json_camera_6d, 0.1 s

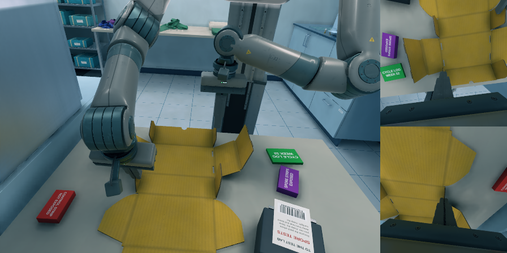R -147 129 578, -4 49 87, -100 -10 0, 2. L 90 -10 697, -5 84 54, -100 -7 2, 0. Base. Camera 488, 4 -84 -55
{"right": {"position": [-0.147, 0.129, 0.578], "rotation": [-0.084, 0.868, -0.489, -0.995, -0.095, 0.002], "gripper": 0.002}, "left": {"position": [0.090, -0.010, 0.697], "rotation": [-0.051, 0.542, -0.839, -0.998, -0.066, 0.018], "gripper": 0.000}, "base": [0.000, 0.000, 0.000]}

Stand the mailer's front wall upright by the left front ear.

{"right": {"position": [-0.147, 0.129, 0.578], "rotation": [-0.083, 0.867, -0.491, -0.995, -0.095, 0.001], "gripper": 0.000}, "left": {"position": [0.093, -0.031, 0.739], "rotation": [-0.052, 0.546, -0.836, -0.998, -0.063, 0.021], "gripper": 0.000}, "base": [0.000, 0.000, 0.000]}
